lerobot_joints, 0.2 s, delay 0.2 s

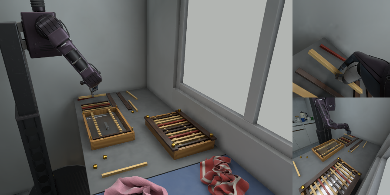R joints 31 11 -83 88 33 -45 -1, 314 150 62, 0 1 -100, 22 98 1, 1, tips 13 29 105, 13 48 105, 5 37 56, -8 33 50, -17 32 46. Torso joints 848. Base. Camera -58 -1254 614, 47 79 -38, 86 -51 -1
{"j1.pos": 30.9, "j2.pos": 11.3, "j3.pos": -82.7, "j4.pos": 88.1, "j5.pos": 32.5, "j6.pos": -45.2, "j7.pos": -0.5, "grip.pos": 1, "thumb_x.pos": 12.5, "thumb_y.pos": 29.0, "thumb_z.pos": 104.5, "index_x.pos": 13.4, "index_y.pos": 47.5, "index_z.pos": 105.4, "middle_x.pos": 5.1, "middle_y.pos": 37.4, "middle_z.pos": 55.5, "ring_x.pos": -8.2, "ring_y.pos": 33.3, "ring_z.pos": 49.8, "little_x.pos": -17.1, "little_y.pos": 31.9, "little_z.pos": 45.6, "t1.pos": 848.4, "forward.pos": 0.0, "left.pos": 0.0, "turn_left.pos": 0.0}

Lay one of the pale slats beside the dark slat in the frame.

{"j1.pos": 32.2, "j2.pos": 28.3, "j3.pos": -80.6, "j4.pos": 110.2, "j5.pos": 35.8, "j6.pos": -51.5, "j7.pos": 0.8, "grip.pos": 0, "thumb_x.pos": 13.4, "thumb_y.pos": 41.5, "thumb_z.pos": 100.3, "index_x.pos": 15.3, "index_y.pos": 35.6, "index_z.pos": 100.7, "middle_x.pos": 5.1, "middle_y.pos": 37.3, "middle_z.pos": 55.3, "ring_x.pos": -8.3, "ring_y.pos": 33.6, "ring_z.pos": 49.3, "little_x.pos": -16.6, "little_y.pos": 31.8, "little_z.pos": 45.8, "t1.pos": 848.4, "forward.pos": 0.0, "left.pos": 0.0, "turn_left.pos": 0.0}
